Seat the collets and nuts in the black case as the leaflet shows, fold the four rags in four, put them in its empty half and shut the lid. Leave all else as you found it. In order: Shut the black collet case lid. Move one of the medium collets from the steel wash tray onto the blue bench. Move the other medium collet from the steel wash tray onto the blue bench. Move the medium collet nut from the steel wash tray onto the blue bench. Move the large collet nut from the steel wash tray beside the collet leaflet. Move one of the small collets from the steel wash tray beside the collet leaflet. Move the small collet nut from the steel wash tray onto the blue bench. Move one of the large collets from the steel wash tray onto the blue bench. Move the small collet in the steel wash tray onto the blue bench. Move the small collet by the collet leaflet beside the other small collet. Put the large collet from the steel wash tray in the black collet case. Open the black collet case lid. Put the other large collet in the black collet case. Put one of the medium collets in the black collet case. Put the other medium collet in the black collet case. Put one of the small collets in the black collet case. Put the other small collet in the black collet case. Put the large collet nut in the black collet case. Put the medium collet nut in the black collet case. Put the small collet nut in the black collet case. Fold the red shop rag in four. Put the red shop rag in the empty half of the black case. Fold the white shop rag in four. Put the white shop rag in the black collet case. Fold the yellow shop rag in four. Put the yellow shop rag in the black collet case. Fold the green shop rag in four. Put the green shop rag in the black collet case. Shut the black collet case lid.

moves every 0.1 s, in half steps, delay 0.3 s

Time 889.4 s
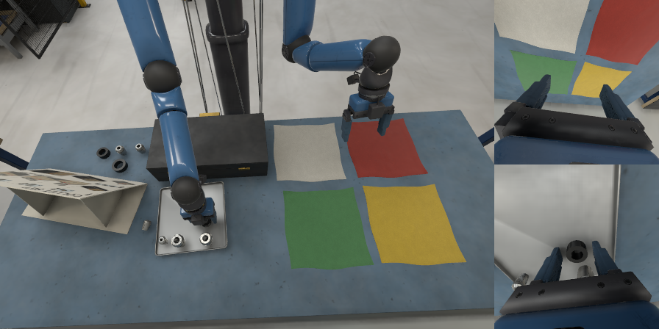C562 R455693295501599490600499508058e436608375 L580642346514594469599489510094e536624426

R500498500500500500460
R500500500500500500460
R500500500500500500463
hold
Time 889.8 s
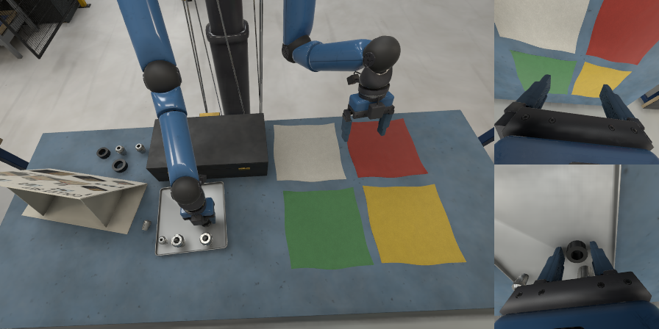C562 R455693295501599490600499508037e436608375 L580642346514594469599489510094e536624426

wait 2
R500482500
R500460500
R500442502
R496428506
R489416517496500500500
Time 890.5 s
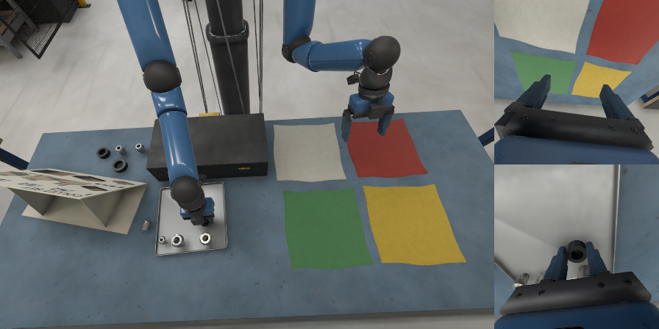C562 R455690295502599490600499508037e435609376 L580642346514594469599489510094e536624426

R480410529492502501500
R471410538490502501500
R461416545488500501500
R443434552492500501500
